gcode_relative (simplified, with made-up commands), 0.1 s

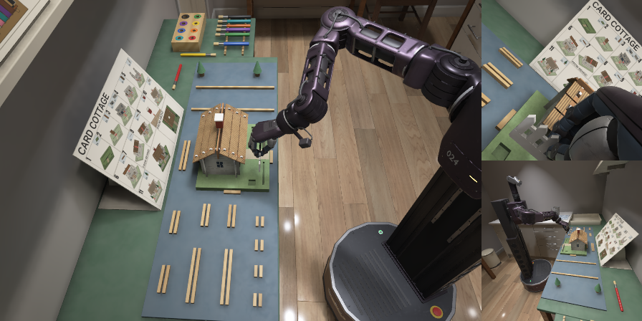R 480 -297 137, 13 -5 -99, 91 -39 14, 0, tips 13 35 104, 19 45 105, 6 45 105, -9 35 47, -18 35 43. Base. Camera 709 240 877, -18 -58 -80, -93 36 -5

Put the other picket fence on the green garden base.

G91 G1 X-3.6 Y-0.8 Z-12.3
M100 (thumb) -0.6 -0.5 1.3
